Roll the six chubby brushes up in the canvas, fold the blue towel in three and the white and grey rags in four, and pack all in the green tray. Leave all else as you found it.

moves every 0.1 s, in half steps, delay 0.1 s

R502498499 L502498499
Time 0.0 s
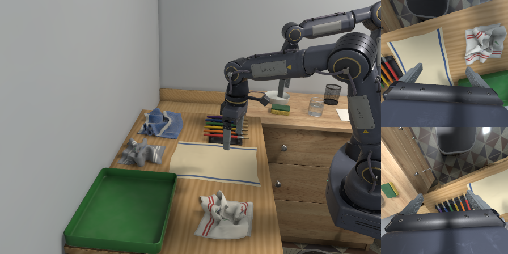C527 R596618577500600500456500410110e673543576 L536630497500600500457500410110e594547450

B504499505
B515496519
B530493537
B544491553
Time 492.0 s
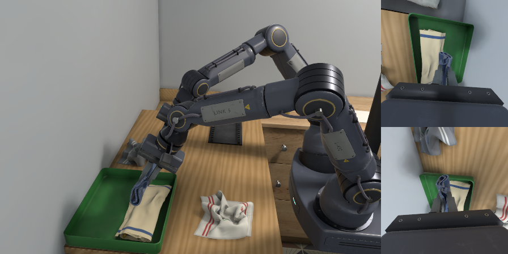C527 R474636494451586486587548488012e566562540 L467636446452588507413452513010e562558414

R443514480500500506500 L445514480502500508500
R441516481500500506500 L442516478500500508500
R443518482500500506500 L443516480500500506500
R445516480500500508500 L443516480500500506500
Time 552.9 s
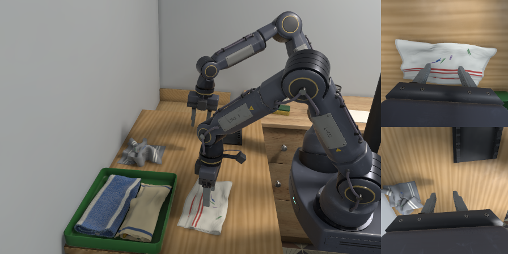C527 R512643547492600501599508486042e586552564 L516665468500600500475500403069e562554432

L500518500
L502518499500500500493
L502516499
L502514499501500502493
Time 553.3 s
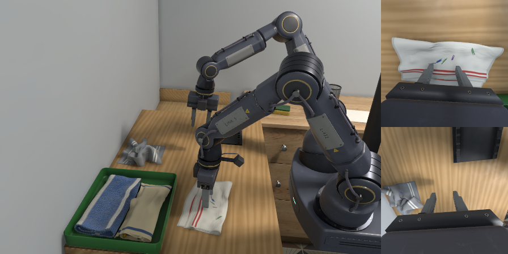C527 R512643547492600501599508486042e586552564 L516669468501600500475500403055e560555433

L502510499
L502504499500500500500
L502500499500500500497
hold
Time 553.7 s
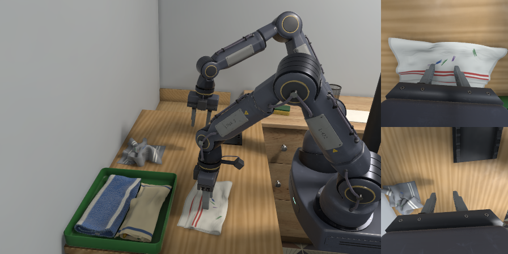C527 R512643547492600501599508486042e586552564 L516670468500600500475500403045e559556434

hold
L501500498500500500497
hold
L502502499500500500497
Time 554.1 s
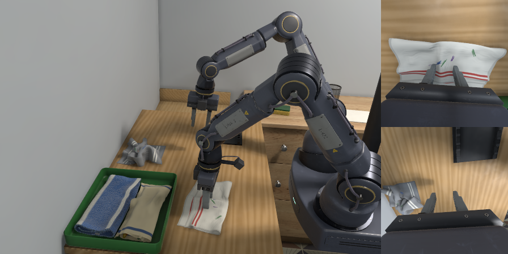C527 R512643547492600501599508486042e586552564 L516670468500600500475500403042e559556434

L502502499
L502500499500500500497
hold
L502502499500500500497
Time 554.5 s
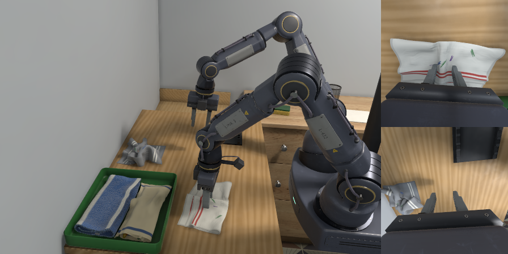C527 R512643547492600501599508486042e586552564 L516670468500600500475500403037e559556434

hold
L502502499500500500497
hold
L502502499500500500497
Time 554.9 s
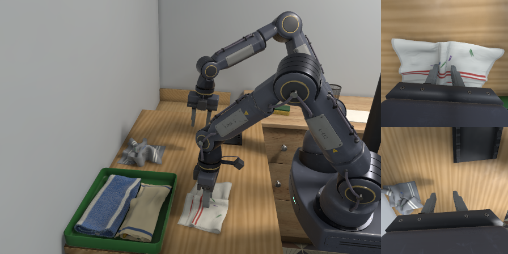C527 R512643547492600501599508486042e586552564 L516670468500600500475500403031e559556434

hold
L502502499500500500497
hold
L502502499500500500497
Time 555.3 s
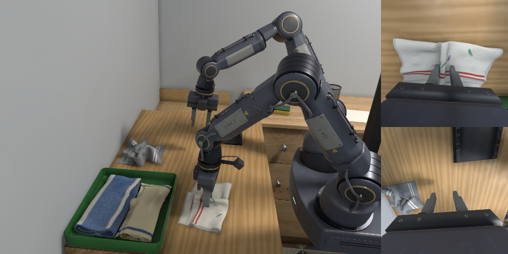C527 R512643547492600501599508486042e586552564 L516670468500600500475500403026e559556434

hold
L502502499500500500497
hold
L502502499500500500497
